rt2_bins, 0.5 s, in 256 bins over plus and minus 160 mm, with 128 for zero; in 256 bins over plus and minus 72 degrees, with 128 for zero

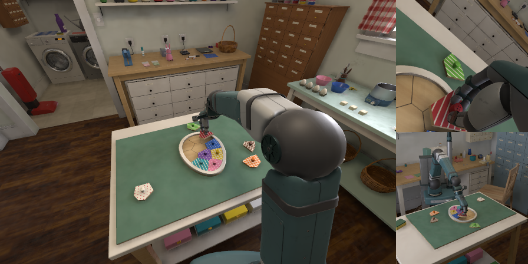R 605 141 76, -7 -3 -100, 97 25 -8, 10, tips 15 35 124, 24 60 126, 7 60 125. Base. Camera 25 173 574, 75 0 -66, 0 -100 0

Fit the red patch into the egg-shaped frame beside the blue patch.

0 130 128 128 128 128 128 255 128 128 128 128 128 128 128 128 128 128 128 128
